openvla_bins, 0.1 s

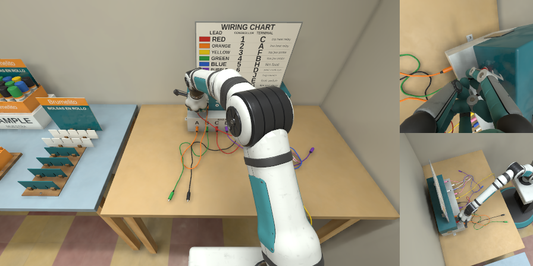R -13 -110 930, 0 37 93, 95 -28 11, 19, tips 0 25 106, 13 -7 149, 8 13 148, 4 -11 124, 23 9 79. Base. Head 0 45. Camera 1557, 0 -71 -71

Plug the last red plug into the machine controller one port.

128 128 128 128 128 128 48 128 128 128 131 128 127 129 130 128 128 128 128 128 128 128 128 128 128 128 128
